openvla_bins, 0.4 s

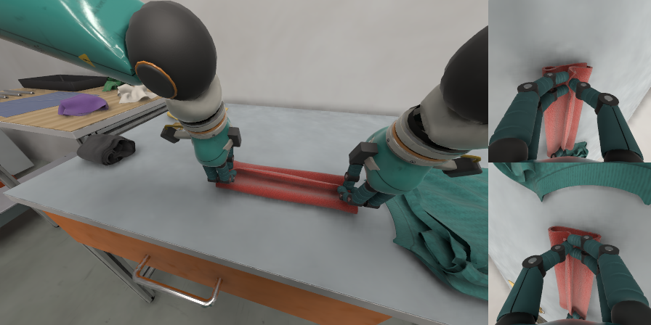R 200 46 310, 9 45 89, -19 88 -43, 0, tips 0 -4 145, 12 5 145, -12 7 146. L -34 11 352, 11 45 89, 17 -89 43, 0, tips 0 7 146, 12 -9 146, -12 -8 147. Base. Head 14 35. Camera 410, 0 -81 -58

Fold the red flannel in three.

127 129 126 115 127 130 13 128 99 141 128 150 137 128 150 137 128 129 126 116 125 130 13 128 157 141 128 107 135 128 106 136 128 128 128 128 128
